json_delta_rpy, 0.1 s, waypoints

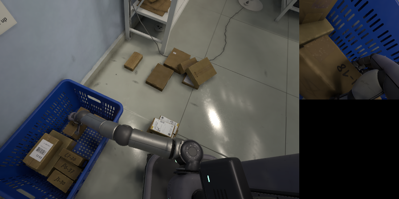R 687 -328 120, 2 2 -100, 95 -31 1, 64, tips 13 2 105, 18 80 106, 3 78 106, -10 78 102. Base. Camera 288 -52 1104, -5 -45 -89, -99 -9 10

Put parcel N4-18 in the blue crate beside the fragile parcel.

{"arm": {"position": {"x": 0.0, "y": -0.3, "z": 0.4}, "grip": 0.85, "thumb": {"thumb_x": 0.2, "thumb_y": -2.6, "thumb_z": -0.1}, "index": {"index_x": 0.0, "index_y": 2.1, "index_z": 0.1}, "middle": {"middle_x": 0.0, "middle_y": 3.1, "middle_z": 0.0}, "ring": {"ring_x": 0.0, "ring_y": 3.1, "ring_z": 0.0}}, "base": {"forward": 0.6, "left": -0.3, "turn_left": 0.0}}
